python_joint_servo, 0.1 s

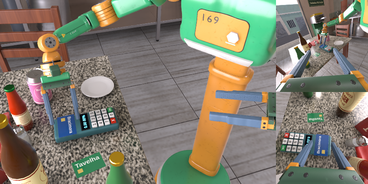R joints 40 56 -37 55 -86 70 -73, 433 -317 816, 31 42 -85, 81 -59 0, 65. L joints -15 35 20 128 -69 74 -66, 296 85 998, 27 -94 -20, -96 -25 -15, 80. Torso joints 783. Camera 732 191 1402, -60 -45 -66, -60 80 -1
right.servo_j([0.695, 0.969, -0.646, 0.966, -1.496, 1.221, -1.265])
right.gripper.move(0.065)
left.servo_j([-0.262, 0.606, 0.354, 2.240, -1.206, 1.294, -1.157])
left.gripper.move(0.080)
torso.move(0.783)

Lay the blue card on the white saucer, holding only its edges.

right.servo_j([0.707, 0.948, -0.653, 0.938, -1.505, 1.217, -1.275])
